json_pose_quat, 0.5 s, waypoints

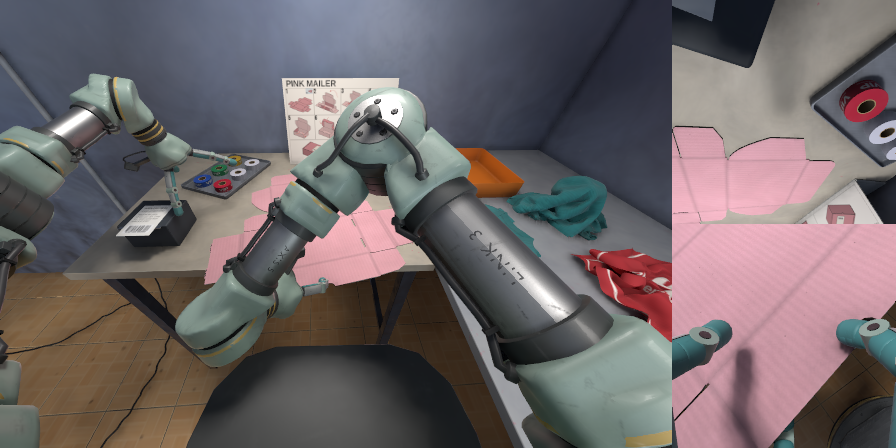R 399 76 864, 69 -25 -68, -70 -45 -55, 86, tips 0 -51 146, 44 26 146, -44 25 146. L 665 374 953, 24 -19 -95, 59 81 -2, 142, tips 0 109 127, 96 -55 129, -96 -55 129. Base. Camera 110 1 1294, 74 -2 -67, -2 -100 0
{"right": {"position": [0.399, 0.076, 0.864], "rotation": [0.100, -0.759, 0.513, -0.387], "gripper": 0.086, "thumb": [0.000, -0.051, 0.146], "index": [0.044, 0.026, 0.146], "middle": [-0.044, 0.025, 0.146]}, "left": {"position": [0.665, 0.374, 0.953], "rotation": [0.144, 0.303, 0.940, -0.056], "gripper": 0.142, "thumb": [0.000, 0.109, 0.127], "index": [0.096, -0.055, 0.129], "middle": [-0.096, -0.055, 0.129]}, "base": [0.000, 0.000, 0.000]}

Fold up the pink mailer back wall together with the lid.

{"right": {"position": [0.407, 0.068, 0.893], "rotation": [0.189, -0.749, 0.560, -0.300], "gripper": 0.085, "index": [0.045, 0.025, 0.146], "middle": [-0.043, 0.025, 0.146]}, "left": {"position": [0.665, 0.373, 0.953], "index": [0.095, -0.055, 0.129]}}
